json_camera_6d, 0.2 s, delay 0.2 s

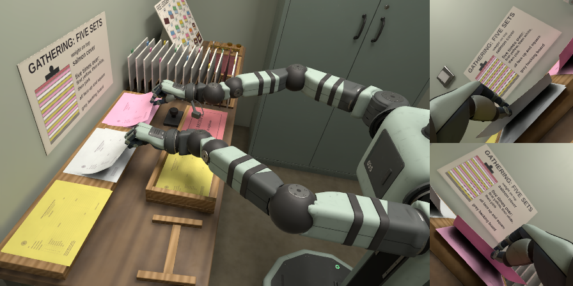R -202 -138 979, -77 43 46, -62 -66 -42, 0, tips 13 34 105, 14 43 105, 5 37 59, -8 34 52. L -231 1 802, -78 41 47, 61 67 42, 0, tips 12 -34 106, 14 -45 106, 5 -37 58, -9 -35 51. Base. Camera 610, 11 -77 -63
{"right": {"position": [-0.202, -0.138, 0.979], "rotation": [-0.120, 0.613, -0.781, -0.621, -0.660, -0.423], "gripper": 0.000, "thumb": [0.013, 0.034, 0.105], "index": [0.014, 0.043, 0.105], "middle": [0.005, 0.037, 0.059], "ring": [-0.008, 0.034, 0.052]}, "left": {"position": [-0.231, 0.001, 0.802], "rotation": [0.145, -0.615, 0.775, 0.613, 0.671, 0.418], "gripper": 0.000, "thumb": [0.012, -0.034, 0.106], "index": [0.014, -0.045, 0.106], "middle": [0.005, -0.037, 0.058], "ring": [-0.009, -0.035, 0.051]}, "base": [0.000, 0.000, 0.000]}

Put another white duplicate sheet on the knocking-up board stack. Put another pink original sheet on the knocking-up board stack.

{"right": {"position": [-0.202, -0.138, 0.979], "rotation": [-0.119, 0.613, -0.781, -0.621, -0.660, -0.423], "gripper": 0.000, "thumb": [0.013, 0.040, 0.103], "index": [0.015, 0.039, 0.104], "middle": [0.005, 0.037, 0.057], "ring": [-0.008, 0.035, 0.051]}, "left": {"position": [-0.228, -0.002, 0.798], "rotation": [0.142, -0.623, 0.769, 0.602, 0.671, 0.432], "gripper": 0.000, "thumb": [0.013, -0.043, 0.103], "index": [0.015, -0.037, 0.103], "middle": [0.005, -0.037, 0.058], "ring": [-0.008, -0.035, 0.051]}, "base": [0.000, 0.000, 0.000]}
